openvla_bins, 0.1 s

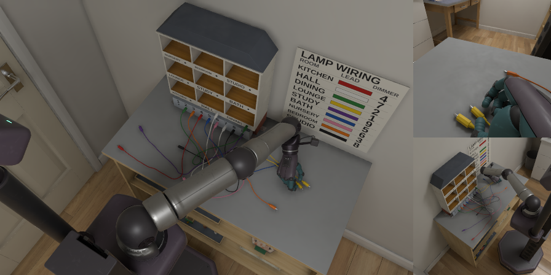R 358 183 1417, 47 67 58, -53 74 -42, 9, tips 18 30 106, 18 64 108, 6 43 74, -10 40 66, -21 39 60. Base. Camera 1327, -5 -52 -85

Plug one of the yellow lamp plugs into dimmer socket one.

128 129 130 128 128 128 22 128 128 128 128 128 128 128 128 128 128 128 128 128 128 128 128 128 128
